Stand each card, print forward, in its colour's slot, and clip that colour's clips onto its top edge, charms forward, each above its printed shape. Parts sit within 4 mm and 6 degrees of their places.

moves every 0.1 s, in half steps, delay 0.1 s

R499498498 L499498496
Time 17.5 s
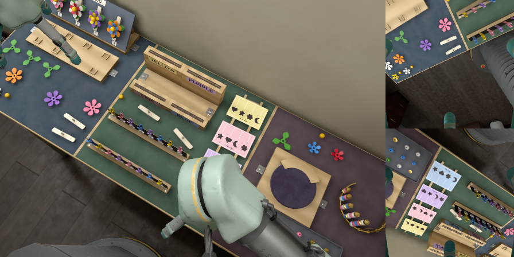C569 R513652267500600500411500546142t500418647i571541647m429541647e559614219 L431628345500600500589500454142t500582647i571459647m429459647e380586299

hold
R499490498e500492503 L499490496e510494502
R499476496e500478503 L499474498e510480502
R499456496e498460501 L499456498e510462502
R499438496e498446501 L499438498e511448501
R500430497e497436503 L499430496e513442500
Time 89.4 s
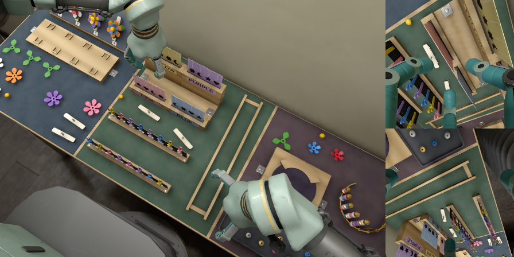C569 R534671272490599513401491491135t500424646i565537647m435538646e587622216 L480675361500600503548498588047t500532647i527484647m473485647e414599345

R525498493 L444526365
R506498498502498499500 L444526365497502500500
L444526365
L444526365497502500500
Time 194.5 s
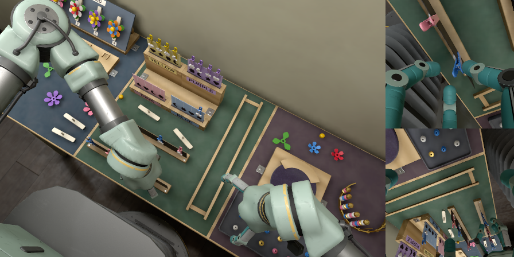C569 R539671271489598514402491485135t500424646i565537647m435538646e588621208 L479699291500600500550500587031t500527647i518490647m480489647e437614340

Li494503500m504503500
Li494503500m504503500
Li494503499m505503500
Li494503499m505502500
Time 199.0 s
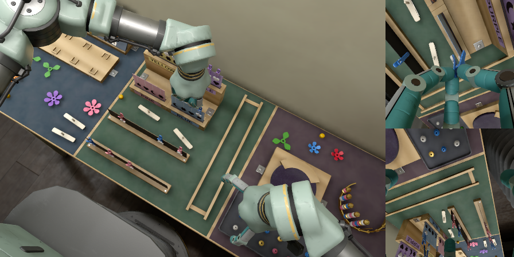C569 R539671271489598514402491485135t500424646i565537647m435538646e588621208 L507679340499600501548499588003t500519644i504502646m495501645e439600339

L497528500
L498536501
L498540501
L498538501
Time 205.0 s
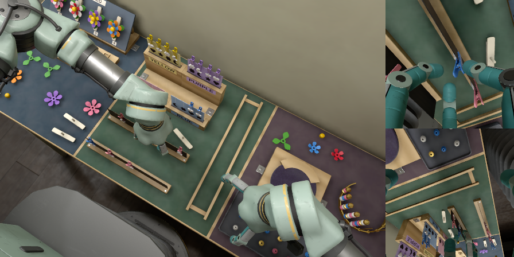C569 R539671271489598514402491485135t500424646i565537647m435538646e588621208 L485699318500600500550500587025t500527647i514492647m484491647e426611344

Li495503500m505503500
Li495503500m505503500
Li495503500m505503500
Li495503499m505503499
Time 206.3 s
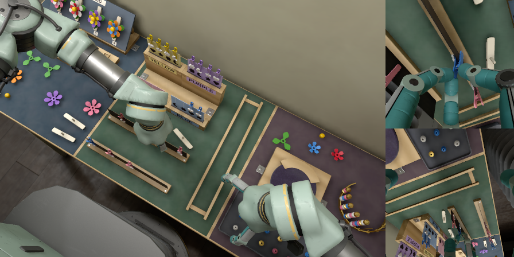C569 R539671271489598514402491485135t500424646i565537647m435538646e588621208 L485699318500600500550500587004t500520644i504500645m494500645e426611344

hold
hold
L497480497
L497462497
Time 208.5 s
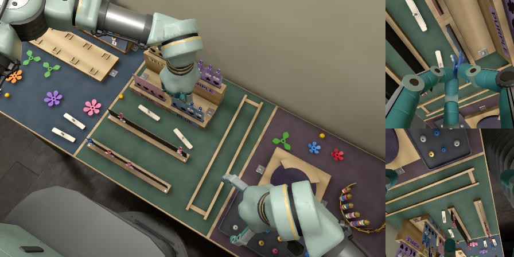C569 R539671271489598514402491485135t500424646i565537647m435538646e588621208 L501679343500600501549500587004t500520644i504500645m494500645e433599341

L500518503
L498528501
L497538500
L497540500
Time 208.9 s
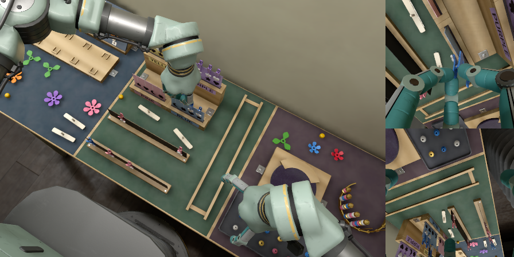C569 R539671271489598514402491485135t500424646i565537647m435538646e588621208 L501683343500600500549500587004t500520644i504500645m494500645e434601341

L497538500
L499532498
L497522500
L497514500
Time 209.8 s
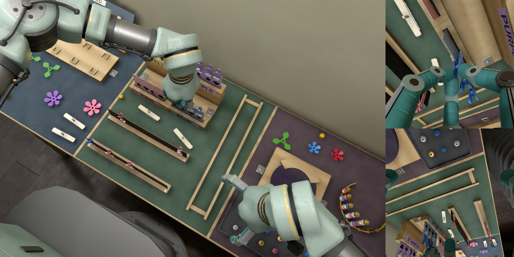C569 R539671271489598514402491485135t500424646i565537647m435538646e588621208 L501691344500600501549500587004t500520644i504500645m494500645e435607341

Lt500494498i491504495m509504495
Lt500501500i501500500m499500500
Lt500501499i502500499m498500499
Lt500501499i502500499m498500499
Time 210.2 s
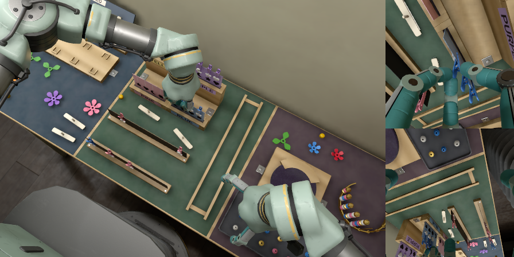C569 R539671271489598514402491485135t500424646i565537647m435538646e588621208 L501690344500600501549500587009t500524646i506498646m493498646e435607341

L497498500t500502499i503499499m497499499
Lt500513501i519489500m483489501
Lt500518501i525484500m481487501
Lt500512501i518488501
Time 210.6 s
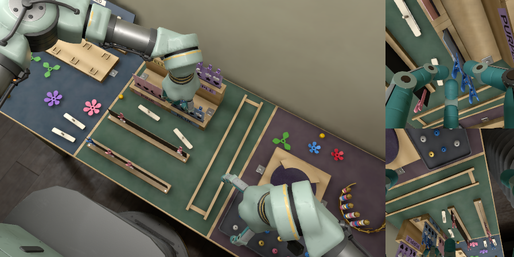C569 R539671271489598514402491485135t500424646i565537647m435538646e588621208 L501691344500600501549500587018t500528645i510496645m488496645e435607341

Lt500502501i508494501m492494501
Lt500495501
Lt500493500
Lt500494500
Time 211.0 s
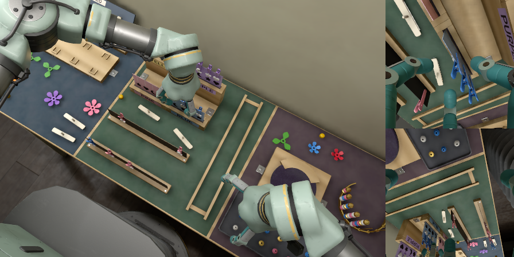C569 R539671271489598514402491485135t500424646i565537647m435538646e588621208 L501691344500600501549500587051t500538647i528484646m473485647e435607341

Lm500499500
hold
L496498498
L495498497
hold
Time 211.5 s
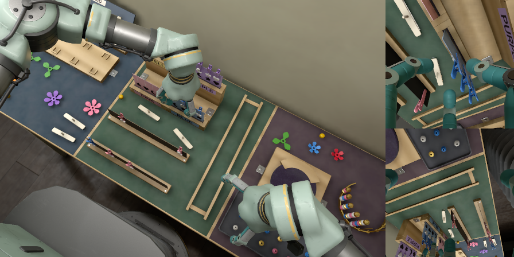C569 R539671271489598514402491485135t500424646i565537647m435538646e588621208 L501691344500600501549500587047t500532647i528485646m473484647e435607341

hold
L497494500
L497488500
L496470498
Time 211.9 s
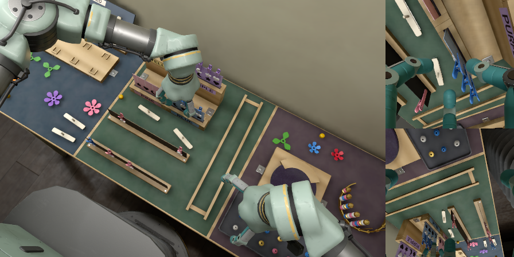C569 R539671271489598514402491485135t500424646i565537647m435538646e588621208 L501691343500600501549500587047t500532647i528485646m473484647e435607341

L485454494
L452458479
L414476464
L385494454
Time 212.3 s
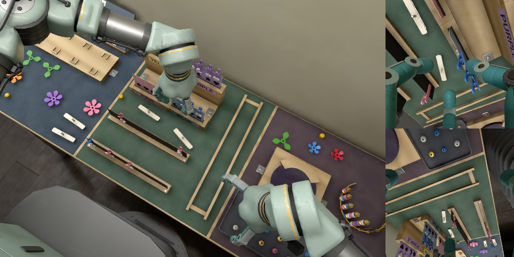C569 R539671271488598514402491485135t500424646i565537647m435538646e588621208 L499685343500600501549500587047t500532647i528485646m473484647e432603342

L373502448
L372504447
L373504446
L375506447
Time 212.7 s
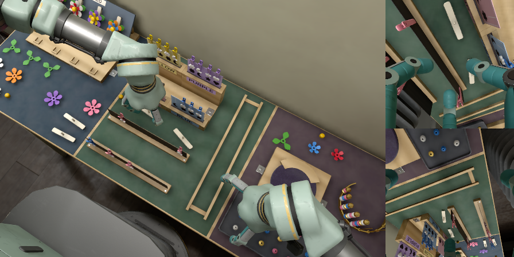C569 R538671271489598514402491485135t500424646i565537647m435538646e588621208 L478685334500600501549499587047t500532647i528485646m473484647e415600345

L375506447
L375506447e402498497
L373506446
L373506446497502500500
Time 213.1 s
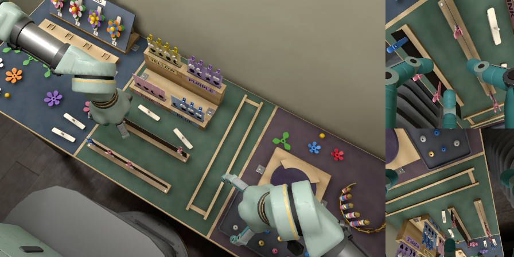C569 R539671271489598514402491485135t500424646i565537647m435538646e588621208 L458686325500600501549499587047t500532647i528485646m473484647e398600346

L378512447
L401532457
L428556468
L461564483
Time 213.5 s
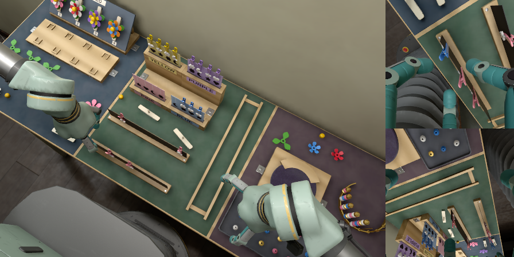C569 R538671271489598514402491485135t500424646i565537647m435538646e588621208 L439690317501600500550500587047t500532647i528485646m473484647e381602343

L482556491
L495536497e513520503
Le510508502
hold
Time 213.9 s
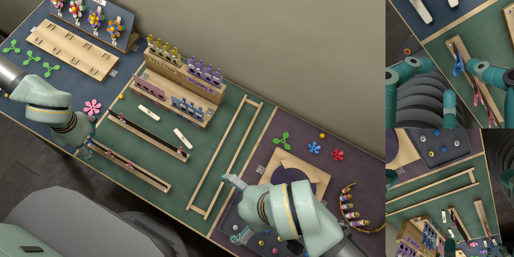C569 R538671271489598514402491485135t500424646i565537647m435538646e588621208 L436698316500600500550500587047t500532647i528485646m473484647e378609343

hold
hold
hold
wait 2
L502498499
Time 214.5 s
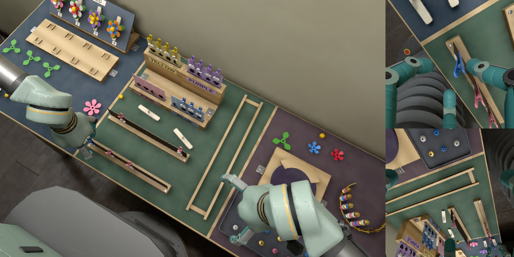C569 R538671271489598514402491485135t500424646i565537647m435538646e588621208 L436699315500600500550500587047t500532647i528485646m473484647e379609343

hold
L502498499
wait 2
Lt500495500i496502500m505503500
hold
Lt500495500i496502500
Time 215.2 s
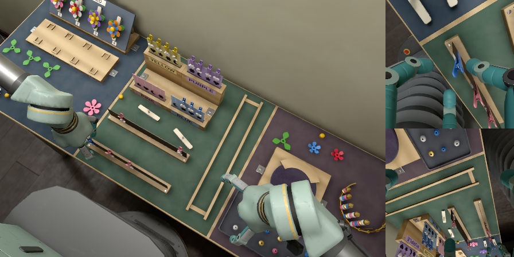C569 R538671271489598514402491485135t500424646i565537647m435538646e588621208 L436699316500600500550500587045t500531647i527485646m473484647e379609343

Lt500495500i496502500m505503500
Lt500495500i496502500m505503500
Lt500499500i496502500m505503500
Li496502500m505503499
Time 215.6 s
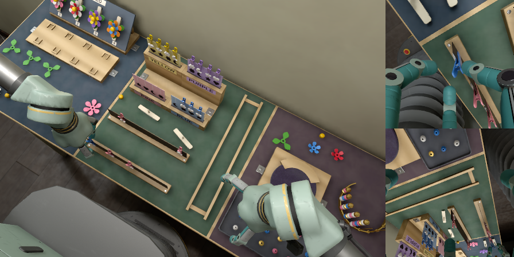C569 R538671271489598514402491485135t500424646i565537647m435538646e588621208 L436699316500600500550500587035t500526647i523487646m479488647e379609343

Lt500501499i496502500m505503500
Li496502500m504503500
Li496502500m504502500
Li496502500m505503500
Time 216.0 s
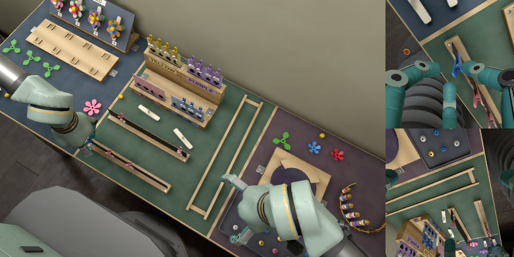C569 R538671271489598514402491485135t500424646i565537647m435538646e588621208 L436699316500600500550500587027t500526647i518490647m485491647e379609343

Li496502500m505503500
Li496503500m504503500
Li496503500m505503500
Li496503500m505503500
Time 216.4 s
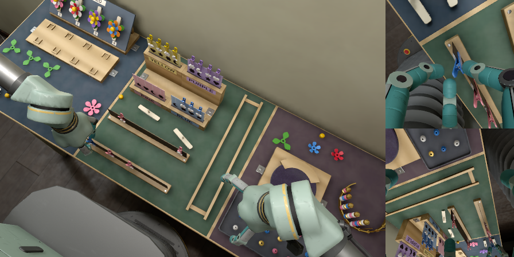C569 R538671271489598514402491485135t500424646i565537647m435538646e588621208 L436699316500600500550500587019t500526646i513492647m490494647e379609343

Li495502500m505503500
Li495502500
Li495503500
Li495503499m502501499
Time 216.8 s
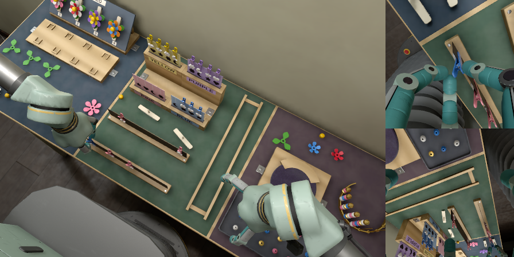C569 R538671271489598514402491485135t500424646i565537647m435538646e588621208 L436699316500600500550500587012t500526646i509495647m495497647e379609343

Lt500496499i495503497m507503496
Lt500488495i485508489m517509488
Lt500479490i475514478m527514477
Lt500474486i469516471m533517469
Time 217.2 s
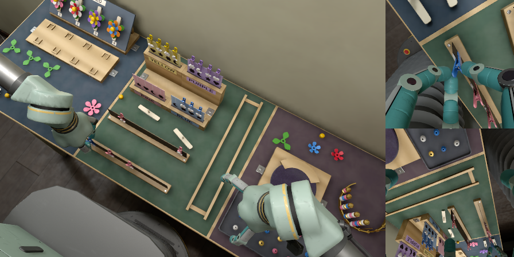C569 R538671271489598514402491485135t500424646i565537647m435538646e588621208 L436699316500600500550500587008t500525646i507498646m495499647e379609343

Li470515473m532516470
Lt500479489m532515471
hold
hold
L499480498
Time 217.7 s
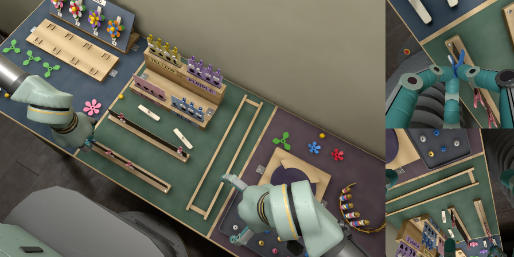C569 R538671271489598514402491485135t500424646i565537647m435538646e588621208 L436699315500600500550500587003t500519644i506501644m496502645e379609343

L499458498
L502424499
L507404502
L536408512
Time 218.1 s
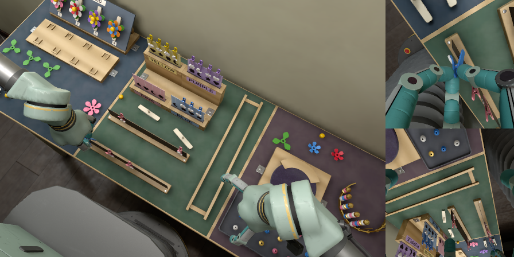C569 R538671271489598514402491485135t500424646i565537647m435538646e588621208 L436694316500600500550500587003t500519644i506501644m496502645e378606343

L569428524e559446506
L601456536
L619474542
L626486544
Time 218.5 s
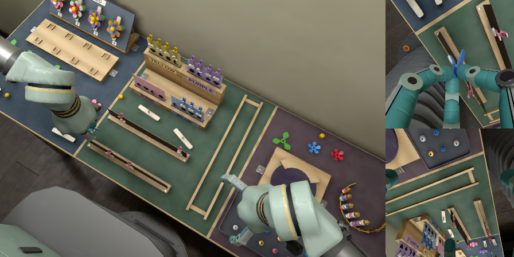C569 R538671271489598514402491485135t500424646i565537647m435538646e588621208 L445681319500600500550500587003t500519644i506501644m496502645e384597343

L626490544
L626490544
L623490544500498497500
L623490547
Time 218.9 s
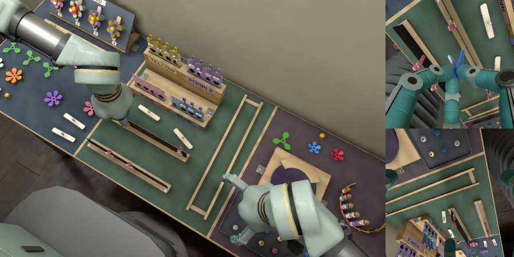C569 R539671271489598514402491485135t500424646i565537647m435538646e588621208 L466679327500600499550501587003t500519644i506501644m496502645e402595345

L618492551
L606496561
L589498569
L565500568
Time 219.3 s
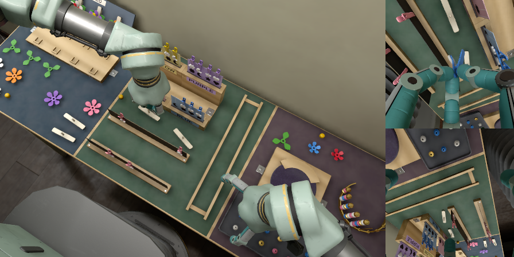C569 R539671271489598514402491485135t500424646i565537647m435538646e588621208 L486679336500600499549501587003t500519644i506501644m496502645e419597344

L545502559
L523502538
hold
hold
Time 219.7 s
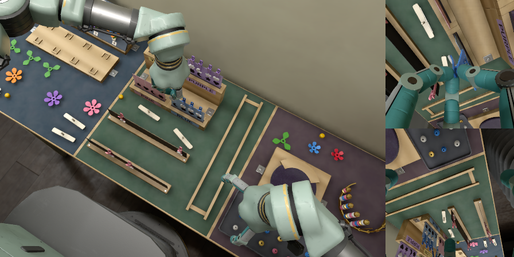C569 R539671271489598514402491485135t500424646i565537647m435538646e588621208 L495679346500600499549501587003t500519644i506501644m496502645e427599343

hold
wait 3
L494496499
hold
hold
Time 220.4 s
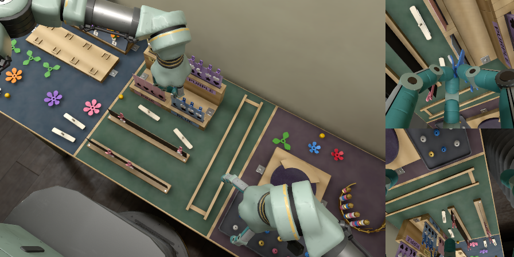C569 R539671271489598514402491485135t500424646i565537647m435538646e588621208 L495679347501600499549500587003t500519644i506501644m496502645e427599342

hold
hold
L497502500
L497508500500502500500
L497520500
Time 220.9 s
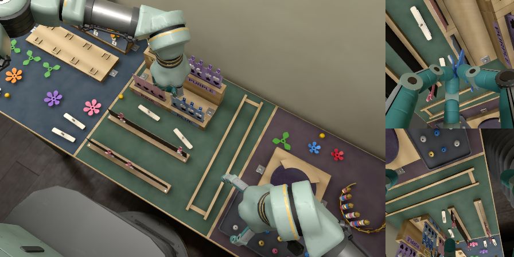C569 R539671271489598514402491485135t500424646i565537647m435538646e588621208 L495679347501600500549500587003t500519644i506501644m496502645e427599343

L497530500
L497538500
L497540500
L497536500
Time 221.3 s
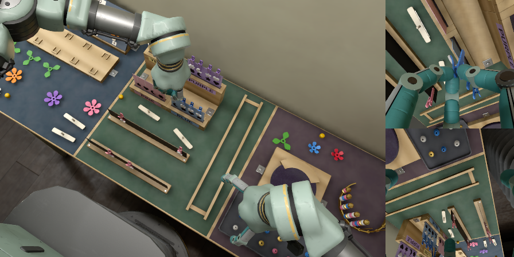C569 R539671271489598514402491485135t500424646i565537647m435538646e588621208 L495684347501600499550500587003t500519644i506501644m496502645e428602343

L497532500
L497522500
L497514500
L497508500
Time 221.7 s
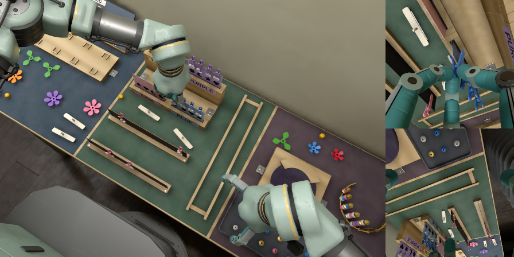C569 R539671271489598514402491485135t500424646i565537647m435538646e588621208 L495690347501600499550500587003t500519644i506501644m496502645e429606343

hold
hold
hold
hold
L498496501t500490496i484507489m518508488
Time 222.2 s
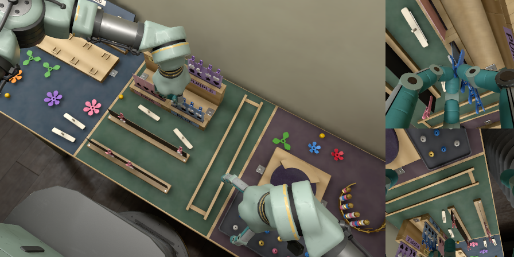C569 R539671271489598514402491485135t500424646i565537647m435538646e588621208 L495691347501600499550500587003t500519644i506501644m496502645e429607343

L500496503t500501500i499500500m501500500
Lt500501500i501499500m499499500
Lt500500499i502500499m498500499
Lt500500499i502500499m497500499
